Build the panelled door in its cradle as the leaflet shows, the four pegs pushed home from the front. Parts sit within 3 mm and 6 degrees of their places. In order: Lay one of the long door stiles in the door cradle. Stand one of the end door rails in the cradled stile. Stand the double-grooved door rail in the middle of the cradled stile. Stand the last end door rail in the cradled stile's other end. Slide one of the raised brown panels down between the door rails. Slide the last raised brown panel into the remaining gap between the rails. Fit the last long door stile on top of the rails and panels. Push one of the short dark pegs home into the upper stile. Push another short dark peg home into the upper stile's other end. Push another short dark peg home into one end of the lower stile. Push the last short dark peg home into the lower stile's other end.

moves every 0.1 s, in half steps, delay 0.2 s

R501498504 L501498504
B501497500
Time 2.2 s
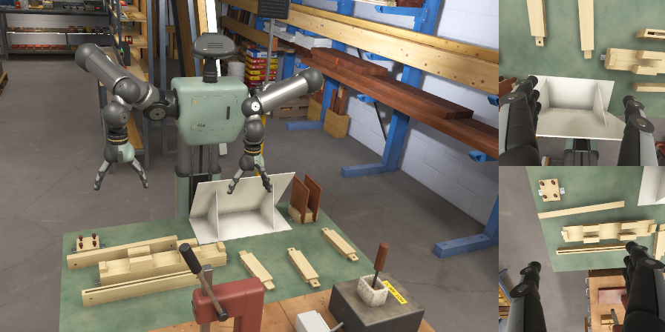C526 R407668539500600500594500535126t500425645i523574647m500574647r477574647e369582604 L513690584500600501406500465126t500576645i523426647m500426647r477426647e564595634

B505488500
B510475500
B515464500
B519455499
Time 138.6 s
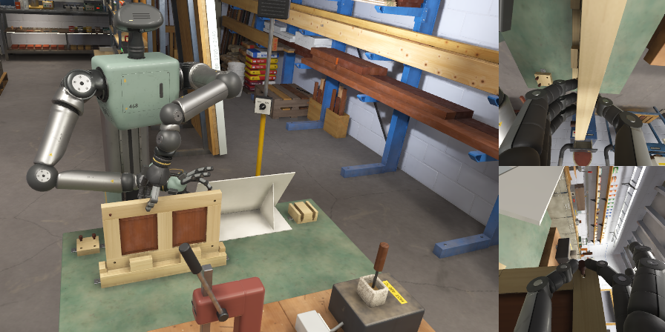C526 R474690576599501483501400498007t500486644i523578645m500511646r477578645e334677559 L428686542471595489535500406018t500523646i523486646m500487646r477487645e487599612

R505498493
R505498493
R504498491
R504498491
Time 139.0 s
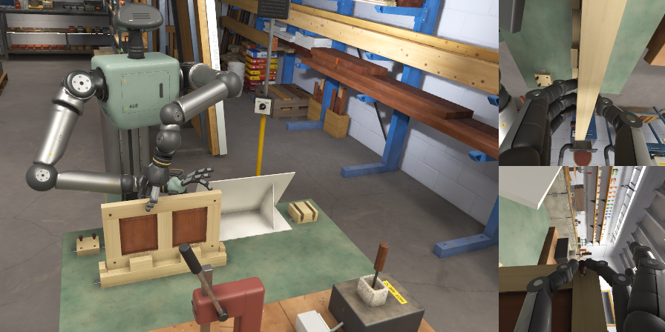C526 R475690574599500484500400500007t500487644i523578645m500511646r477578645e335676558 L428686542471595489535500406018t500523646i523486646m500487646r477487645e487599612

R505498493
R505500493
R504500491
R504498491
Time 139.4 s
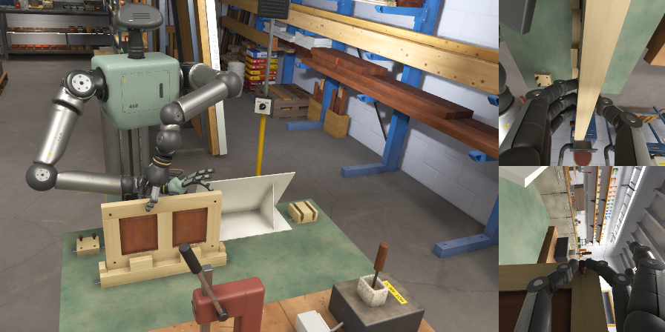C526 R476690571599500484500400500007t500487644i523578645m500511646r477578645e335675558 L428686541471595489535500406018t500523646i523487646m500487646r477487645e487599612

R504498489
R499498506 L501498504500500500500
hold
R500500508
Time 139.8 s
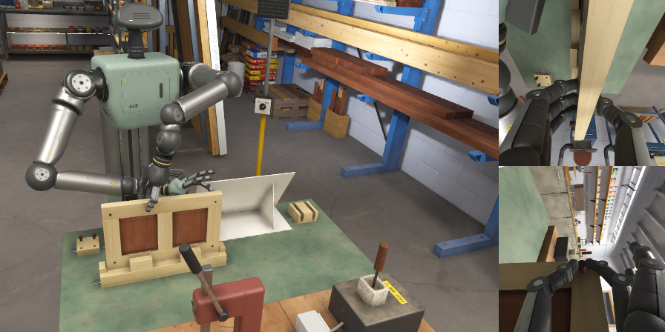C526 R476690570599500484500400500007t500487644i523578645m500511646r477578645e335675557 L428686541471595489535500406018t500523646i523487646m500487645r477487645e487599612

hold
hold
hold
R500498500
R502498498
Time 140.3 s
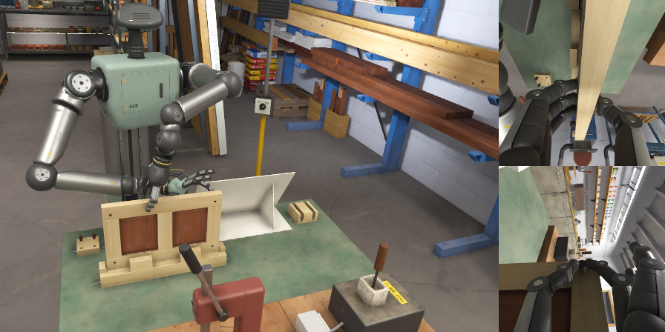C526 R476690571599500484500400500007t500487644i523578645m500511646r477578645e335675557 L428686541471595489535500406018t500523646i523487646m500487645r477487645e487599612

hold
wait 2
R500500502t500512495m500482492
R502500500t500501500m500499500
Rt500499500m500501500
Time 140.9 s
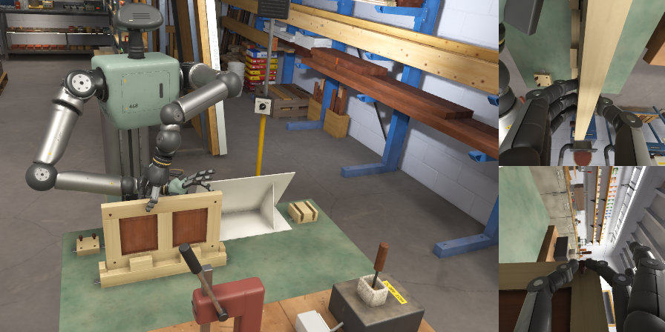C526 R476690570599500484500400500007t500487644i523578645m500511646r477578645e335675557 L428686541471595489535500406018t500523646i523487646m500487645r477487645e487599612

R500498502
Rt500499499m500499499
R499498506t500499499m500500499
R497498515t500498500m500501500
R492498522t500498500m500501500
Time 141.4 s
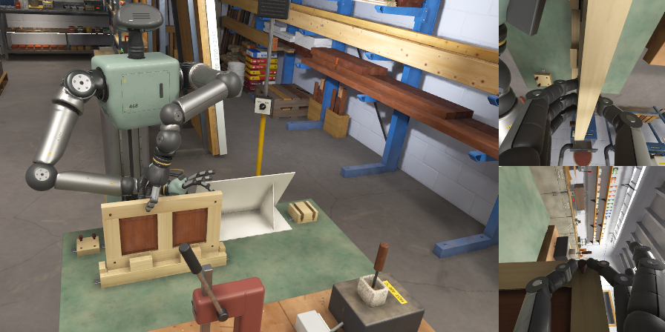C526 R476690570599500484500400500012t500485645i523578645m500514646r477578645e335675557 L428686541471595489535500406018t500523646i523487646m500487645r477487645e487599612

R492498524
R492498520i500504498m500501500r500505498
R496498513i500513493m500501500r500514493
Ri500514492m500501500r500516490
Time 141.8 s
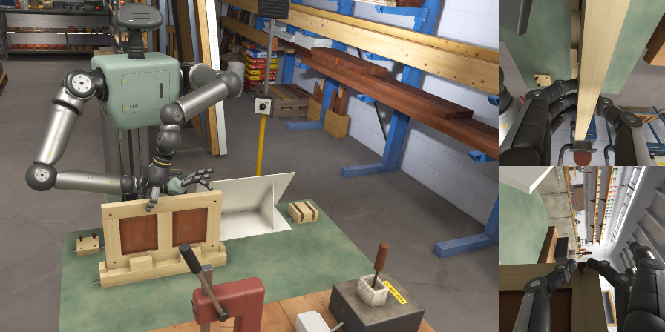C526 R475690573599500484500400500014t500483644i523578645m500515646r477578645e334676558 L428686541471595489535500406018t500523646i523487646m500487645r477488645e487599612

Rt500499500i500513492m500501500r500516489
Ri500512491r500512491
R499498504t500500501i500511491m500499500r500509493
R498498509t500503500i500508494m500496500
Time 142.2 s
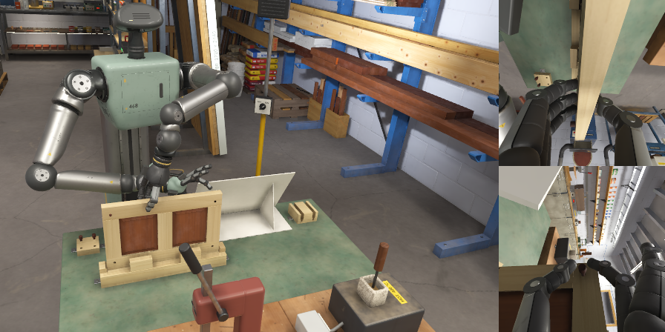C526 R475690574599500484500400500016t500482644i523591638m500516646r477593636e334676559 L428686541471595489535500406018t500523646i523487646m500487645r477488645e487599612

R498500511t500504500r500502498
Rt500505500m500496500
Rt500502500i500499501m500496499r500501499
Rt500508497i500497503m500487495r500499501
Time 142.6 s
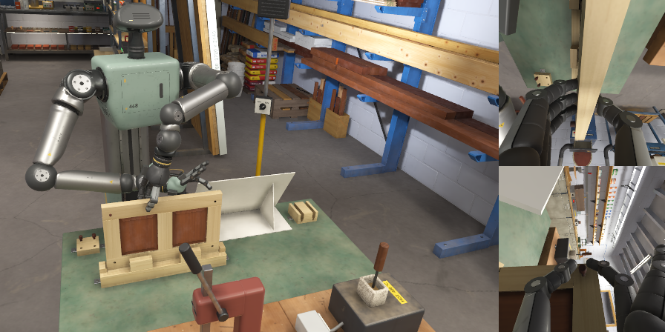C526 R474690575599500484500400500012t500484645i523603629m500514646r477602630e334676559 L428686541471595489535500406018t500523646i523487646m500487645r477488645e487599612

Rt500502500i500499500m500498500r500502498
Rt500503501i500501499m500499502
Rt500502502i500502498m500500503
Rt500503501m500497501
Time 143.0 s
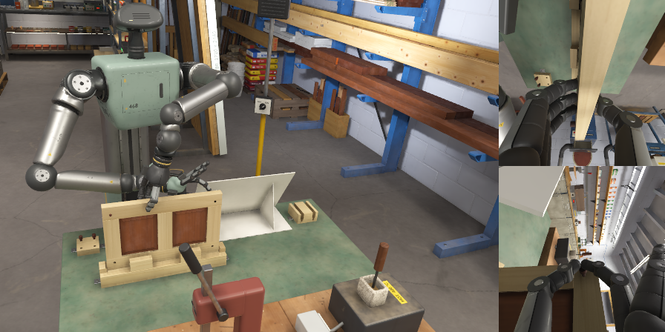C526 R474690575599500484500400500000t500489643i523601631m500505644r477600631e334676559 L428686541471595489535500406018t500523646i523487646m500487645r477488645e487599612

Rt500505500
R500498502t500508496i500498502m500488494r500501499
R503498495t500516492i500494505m500475486r500498501
R506498489t500511495i500494505m500482491r500492507
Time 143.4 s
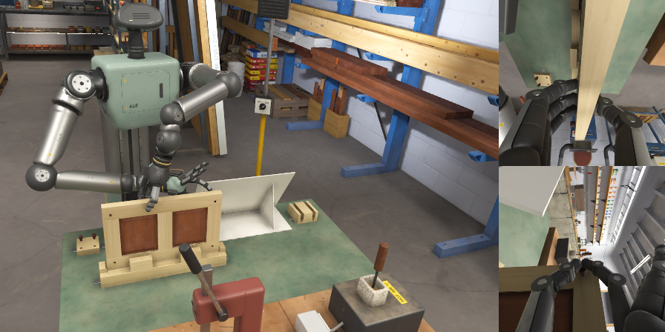C526 R474690575599500484500400500000t500491645i523603629m500506647r477600631e334676559 L428686541471595489535500406018t500523646i523487646m500487645r477488645e487599612

R507496484t500504498i500494505m500493497r500490507
R507496482t500501499i500494505m500496498r500495503
R508496480t500508496i500493505m500486493r500499500 Lt500474490i500511495m500513494r500514494
R509496474t500515492i500495503m500476486r500498501
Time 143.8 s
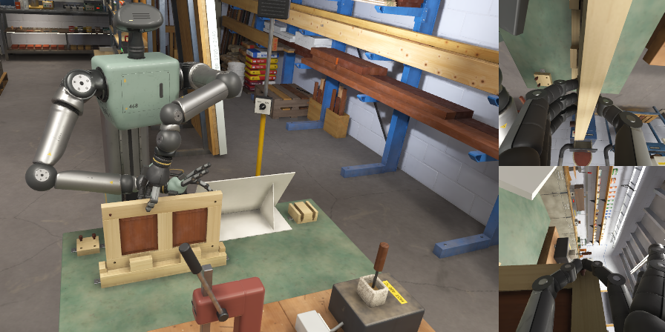C526 R475690572599500484500400500000t500493645i523597634m500505646r477592638e334676558 L428686541471595489535500406018t500523646i523487646m500487645r477487645e487599612

R510496469t500520489i500497502m500469480r500494503
R512496469t500522487i500495503m500466477r500493504
R511496471i500493504r500493504e511488486
R509496472r500493503
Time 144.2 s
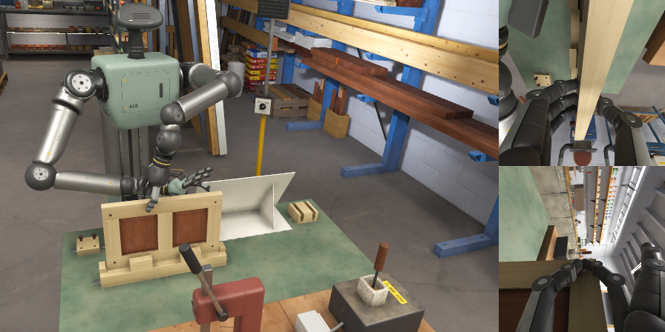C526 R477690568599500485500400500000t500493644i523590639m500505646r477588640e335674557 L429686541471595489535499406018t500523646i523487645m500487645r477488645e487599612

R509496472i500495503r500495503
Ri500495502r500496502
Rt500521489 Lt500472489i500509497m500511496r500512495
Ri500497501
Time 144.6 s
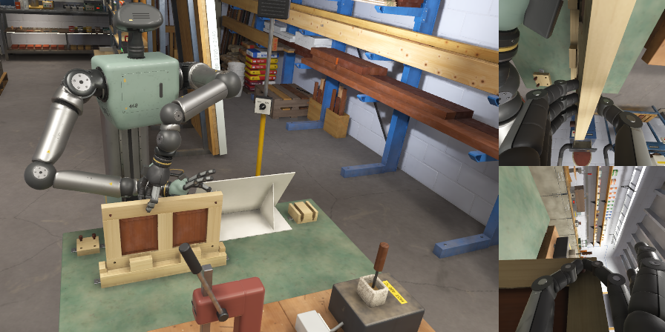C526 R478690566599501486501400499000t500494643i523584643m500505646r477580644e335673555 L429686541471595488535499406018t500524647i523488645m500489645r477489645e486599612

R506496477t500520489i500498501m500467478 Lt500478492i500507498m500508497r500509496
R498496488t500512494i500505498m500477486r500506497 Lt500492498i500502499m500503499r500503499
R487498507t500495499i500514492m500499496r500515491 L500496508t500501500i500500499m500500499r500499500
R469508530499502504500t500484501i500514492m500515500r500519489 Li500499500m500499500
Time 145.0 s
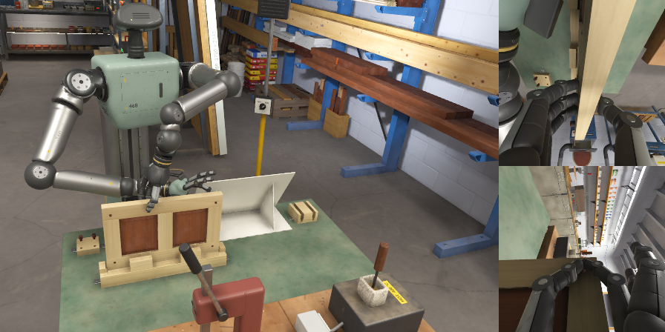C526 R478690566599501486501400499000t500494643i523579644m500505646r477578645e335673555 L429686541471595488535499406018t500525647i523488645m500489645r477489645e486599612

R451522550502498512500t500484502i500513491m500517501r500516489 L501494506r500499500
R439538553504494522500t500487502i500512490r500512491 L503478507t500501500i500499500m500499500
R437548541506490529500r500505496e454466484 L509460513r500499500
R434546527510490533500i500506495e452452475 L523444526t500502499i500498499m500498499r500498499
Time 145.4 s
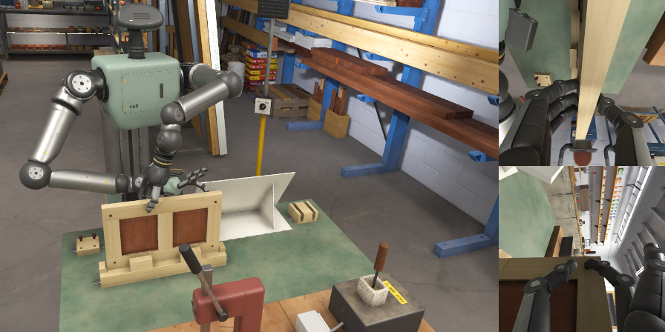C526 R470693573599507486507400498019t500481645i523595635m500517646r477598634e330673557 L429685541471595489535500406022t500527647i523487645m500487645r477487645e487599612

R434538515511490535500i500502499r500502498 L534438540504500499500r500499500
R432534509511490535500 L544440559507502497500t500499500i500499500m500499500r500499500
R431534509511490535500i500501500r500501499 L550448578509502496500t500496499i500497501m500496501r500496501
R427536510511490535500 L551452586509500496500t500495499i500496501r500495501
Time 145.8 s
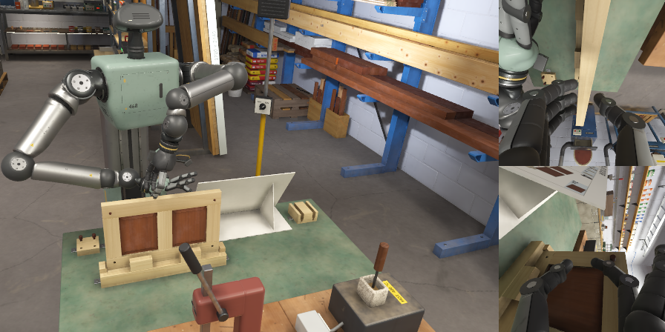C526 R455703577595532494531405493028t500477645i523603629m500522647r477602630e319664553 L434673547472595490535501406025t500528646i523485645m500485644r477486645e492593616

R425536511511490535500 L552452588509502496500i500496501m500496501e539452556
R424534509511492535500 L555454583511502496500t500497499i500497501m500497501r500497501e532442559
R422534507511492535500 L560458580511502496500m500498501e528450560
R418536506511492535500 L570464576511502496500e522448563
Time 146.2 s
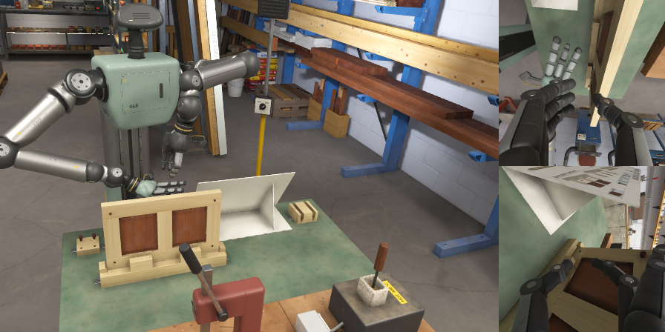C526 R438712579583555504555417488028t500476645i523602630m500522647r477602629e310652550 L446663565475597497534506406025t500524645i523481646m500481646r477481646e502584628

R415538504511494537500 L577466573511502494500t500499500e516448564
R413536505509494537500 L582476568513502493500e509450559
R411536503509494537500 L586490565513502495500e510466551
R411536501509494535500 L589508558511500496500e514486540
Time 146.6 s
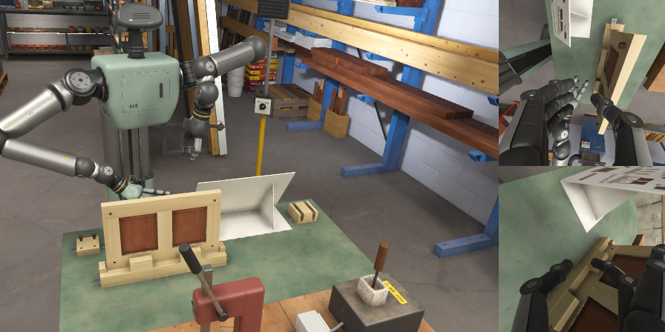C526 R420721580566574513575436485028t500476645i523602630m500522647r477602629e304641549 L461655581478598505533512407025t500523645i523480646m500480646r477480646e508572643

R411538501509496537500 L589526552511500494500e510492529
R409536501509496537500 L588538546511502494500e501490518
R404532500507496537500 L586544544511502494500e506502509
R404528498507498535500 L580552544511502494500e513516504
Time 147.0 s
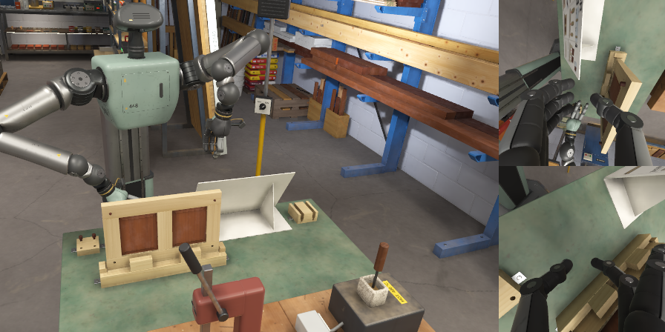C526 R399729580543588521590459484028t500476645i523602630m500522647r477602629e300636549 L481659593482597514533519408025t500522645i523480646m500480646r477480646e511567654

R404526498505500536500 L578558546511502494500e515522501
R410522499503502534500 L574562545509500494500e520534500
R420516497502502530500 L572566545509500496500
R440510497500500522500 L567562540507502497500
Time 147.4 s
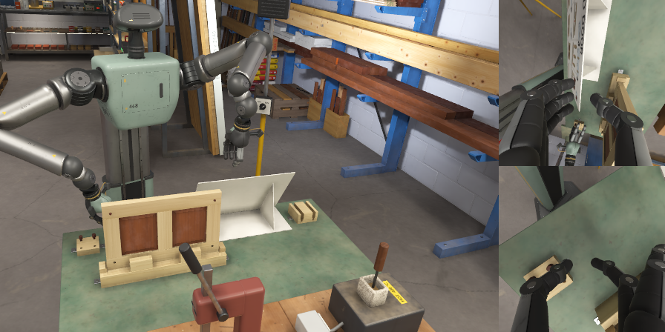C526 R377735579519595525598485484028t500476645i523602630m500522647r477602629e298633549 L498671602485597522533525409025t500522645i523480646m500480646r477480646e514570656

R461508499501500516500 L558554536507502495500
R480504502 L542540529
L526524519504500497500
L512512512
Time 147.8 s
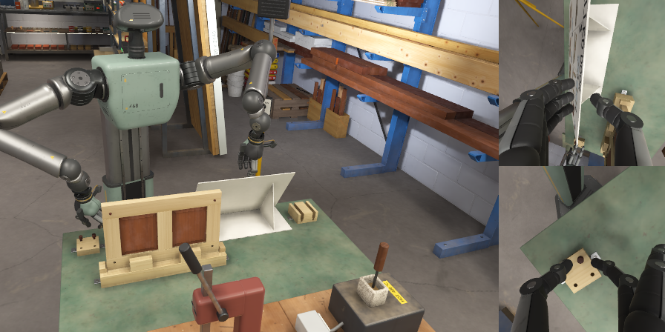C526 R365738579505596526599500483028t500476645i523602630m500522647r477602629e298632549 L512684610488595528533530411025t500522645i523480646m500480646r477480646e518577656

hold
hold
hold
hold
hold
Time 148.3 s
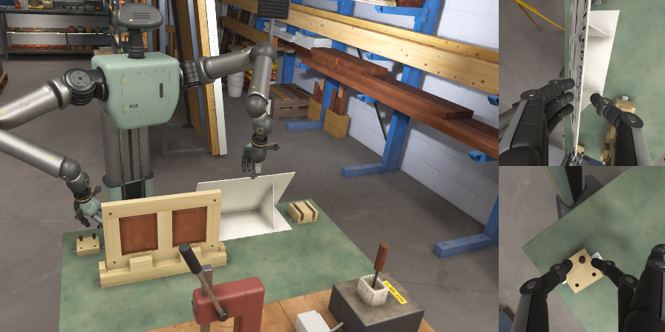C526 R365738579505596526599500483028t500476645i523602630m500522647r477602629e298632550 L515686612489595529533531411025t500522645i523480646m500480646r477480646e519579656

R500498500 L498500500
hold
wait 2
R498512500 L496510511
R498526498500500502500 L493522518502500500500t500498500i500501500m500501500r500501500
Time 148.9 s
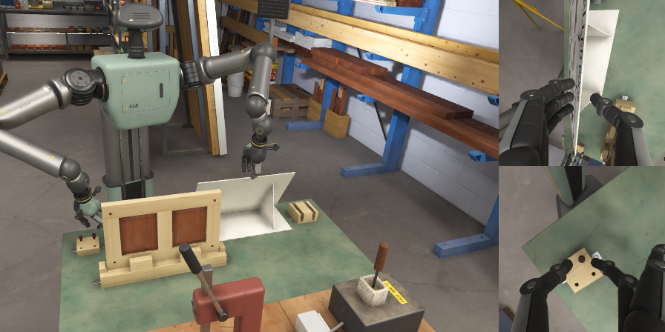C526 R365738578505596526599500483028t500476645i523602630m500522647r477602629e298632549 L515686612489595529533531411025t500522645i523480646m500480646r477480646e519579656

R498534500 L493532518t500495500i500504500m500504500r500504500
R500536500t500503500i500501499m500498500 L495536515t500495500
R500528502t500506500m500495500 L496530513t500495500i500504500m500504500r500504500
R500518502m500495500 L496520509t500495500i500504500m500505500r500504500
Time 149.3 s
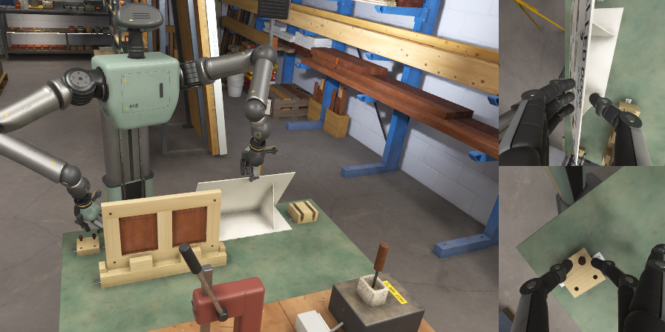C526 R365744578504596526599501483028t500476645i523602630m500522647r477602629e299634549 L513692614489595530533532411020t500520645i523482646m500482646r477482646e520582656

R496508503t500506500m500495500 L497508507t500495500i500504500r500504500
Rt500506500m500494500 Lt500495500i500504500m500505500r500505500
Rt500506500m500495500 Lt500495500i500504500m500505500r500505500
Rt500506500m500494500 Lt500495500i500504500m500505500r500505500
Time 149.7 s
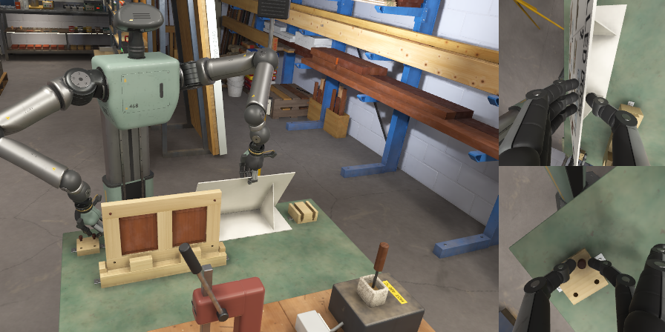C526 R365748578504596526599501483016t500483645i523601631m500516647r477602629e300637549 L513696616489595530533532411010t500514645i523487646m500487646r477487646e521584656

Rt500504498m500493497 Lt500495500i500505500m500505500r500505500
Rt500512494i500499501m500480490r500496503 Lt500499500i500505500m500505500r500505500
Rt500520489i500496503m500468481r500494505 Li500505500m500500499r500500499
Rt500523487i500493506m500466479r500494505 Lt500494497i500502499m500503498r500503498
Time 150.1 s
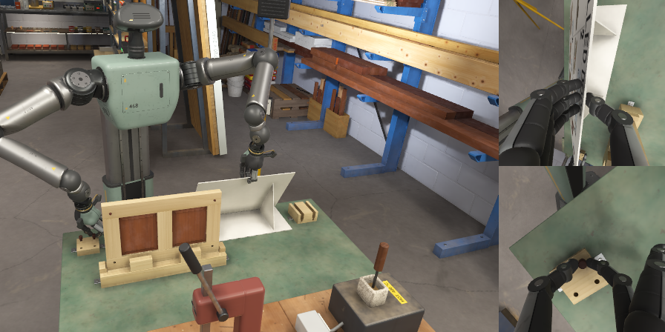C526 R365747578504596526599501483010t500486645i523601631m500513647r477602630e300637549 L513696616489595530533532411001t500510646i523491647m500491647r477491647e521584656

Ri500493505r500494505 Lt500484493i500505497m500507497r500507497
Rt500519491i500494505m500469483r500494505 Lt500477487i500510494m500511495r500511495
R500496502t500513494i500493505m500477489r500493505 Lt500476486i500511494m500512495r500512495
R500480502t500509497i500493504m500483493r500493504 L495498507500504500500r500512495
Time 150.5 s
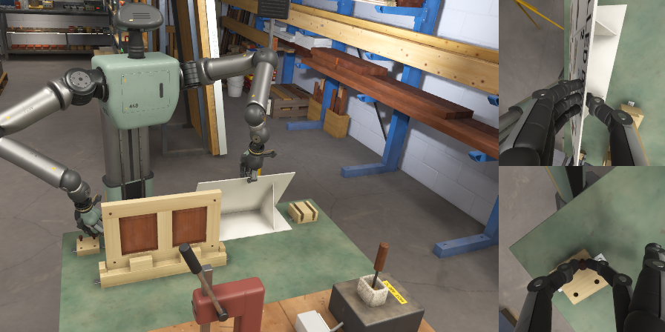C526 R365748578504596526599501483007t500488644i523594637m500512646r477595636e300637549 L513696616489595530533532411000t500509645i523492646m500493646r477492646e521584656

R501462504i500495503r500495503 L492498512498508500500i500511495m500512495
R507450507495500497500i500496502r500494503 L489500516498514500500e505508507
R520448508489502494500t500510496i500495502r500493504 L486500521500518500500e507514507
R534472508480504490500 L484500523500520500500e503504506
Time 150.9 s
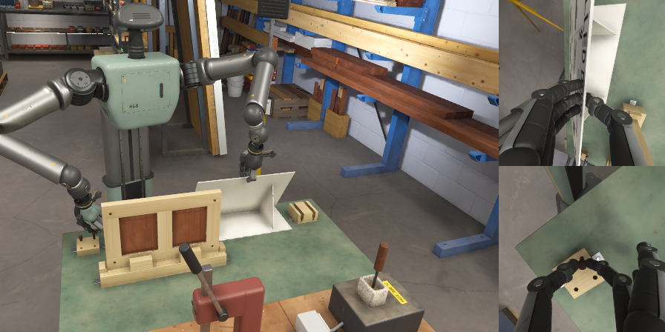C526 R365742578504597526599500483008t500487645i523586641m500513646r477587641e299635549 L512695616490595530529531410000t500508645i523492646m500493646r477494646e521584657

R546500507471504485500i500495502r500495502 L484500523500520500500
R541512500468504484500t500511495i500495502m500482492 L486500521500520500500
R531510490468504482500 L487500519500518500500i500514494r500509496
R521508484468504482500t500514494i500498501m500478490r500498501 L489500516500514500500
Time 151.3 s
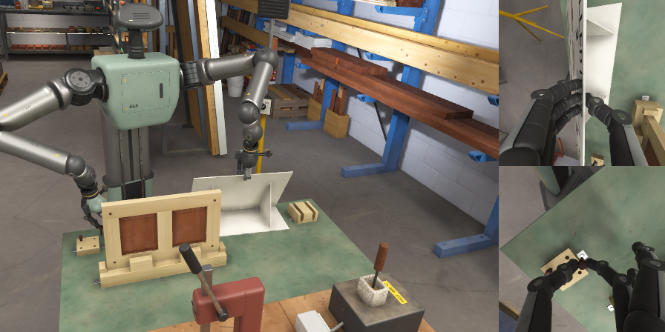C526 R373738579513599509598488482008t500487645i523581644m500512646r477580644e299635549 L509695621494595531516532407000t500508645i523491646m500493646r477495645e522585658

R517508482468504482500t500516493m500475487 L492502514498508500500i500515493r500507497
R515506481470504483500t500518491m500472484 L496502511498504500500
R515506483473504485500t500520490m500469482
R515504483473504485500t500522488m500466479e487528525 L503500504500502500500
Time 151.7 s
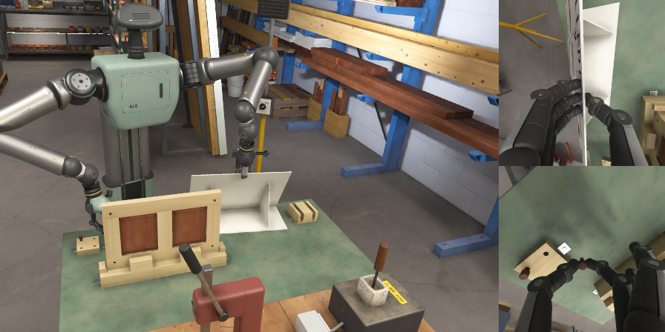C526 R378740574526596485594472483007t500487644i523578645m500512646r477578645e295636553 L507695623497595531508532405000t500508645i523491647m500493646r477495645e522584659

R511504482475504487500m500466480e488540531
R509504482475504487500e494554534
R511504482473504485500t500521489e503566536
R512504479468504484500
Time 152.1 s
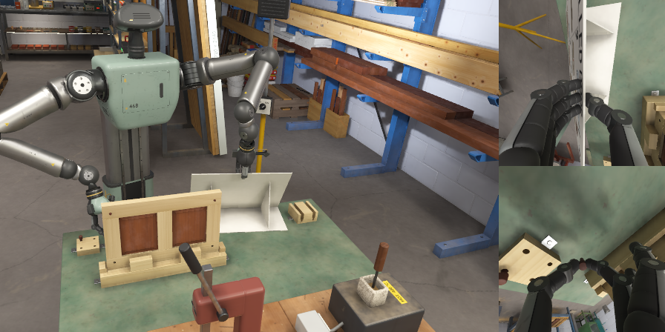C526 R381741570534589468591460486006t500488644i523578645m500512646r477577645e292642559 L507696623497595532507532406000t500508645i523491646m500493646r477495646e522584659

R512504479466504482500
R513504481464506483500
R515500481464506483500
R515498483464506481500e513562557
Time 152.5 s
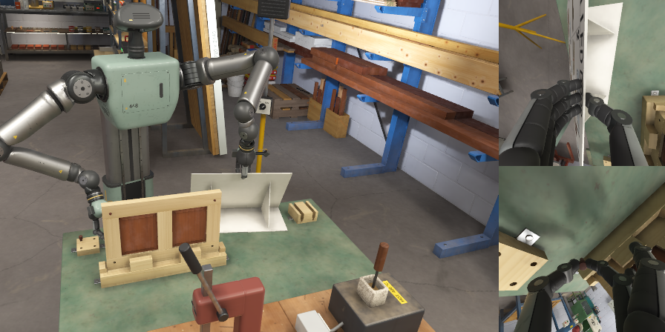C526 R384742565542575449585448493006t500488644i523578645m500512646r477577645e294656566 L507696623497595532507532406000t500508645i523491646m500493646r477494646e522584659

R513498483464506483500e503556567
R511500486466506482500e503552569
R513498481466504482500t500519491m500469482e506544564
R513496475466504482500t500516493i500499501m500472485e512540563
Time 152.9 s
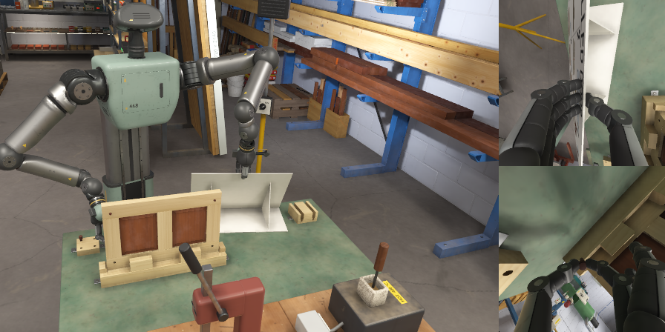C526 R387742561548554430577436504006t500488644i523578645m500512646r477577645e296669578 L507696623497595532507532406000t500508645i523492646m500493646r477494646e522584659

R514496469468506484500t500510496i500498501m500480491r500498501e517536554
R513496463471504485500t500509497m500483493r500499500e521534543
R513494461478504490500i500499500e516524530
R511496463489502494500i500501500e510514518
